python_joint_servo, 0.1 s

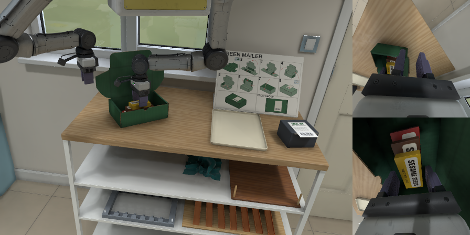R joints 13 16 -77 99 16 -87 -23, 213 7 78, 0 0 -100, 99 16 0, 61. L joints 5 49 -53 127 32 -87 -19, 256 225 183, 0 0 -100, 98 17 0, 28. Torso joints 759. Base. Camera -960 308 659, 81 -34 -48, -35 -93 6
right.servo_j([0.225, 0.272, -1.347, 1.727, 0.283, -1.514, -0.403])
right.gripper.move(0.061)
left.servo_j([0.093, 0.853, -0.923, 2.215, 0.555, -1.527, -0.335])
left.gripper.move(0.028)
torso.move(0.759)
base.move(0.000, 0.000, 0.000)

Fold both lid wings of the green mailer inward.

right.servo_j([0.233, 0.349, -1.322, 1.885, 0.314, -1.603, -0.398])
left.servo_j([0.093, 0.850, -0.924, 2.215, 0.554, -1.528, -0.335])
